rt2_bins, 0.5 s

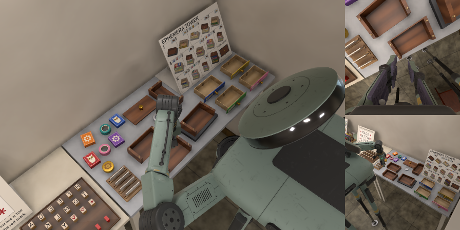R 478 56 974, 0 1 -100, -52 -86 -1, 24. Base. Camera 56 503 2005, 39 -44 -81, -74 -67 0

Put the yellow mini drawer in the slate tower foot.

0 141 38 116 128 128 90 207 128 128 128
